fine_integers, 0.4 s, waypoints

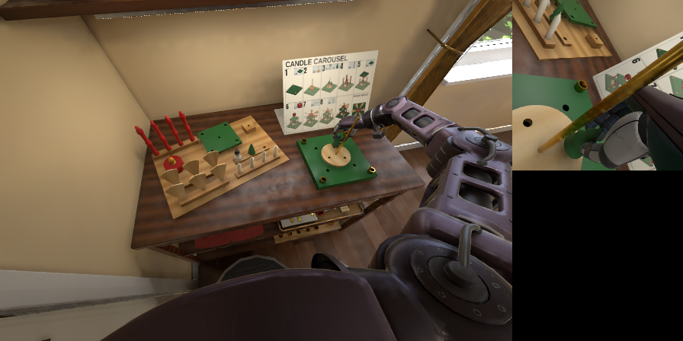R 519 -443 95, 3 3 -100, 75 66 4, 10, tips 13 28 105, 21 52 106, 4 50 105, -8 35 52, -18 33 47. Base. Camera 119 -19 603, 53 -12 -84, -22 -98 0
51915,-44336,9461,12833,28492,630,1036,1268,2764,10463,2063,5158,10580,443,4962,10482,-805,3463,5192,-1787,3324,4721,0,0,0

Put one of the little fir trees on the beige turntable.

51893,-44366,8325,12840,28495,626,0,1406,3155,10365,1995,4756,10455,442,4962,10482,-812,3430,5219,-1771,3322,4717,-1,3,-3
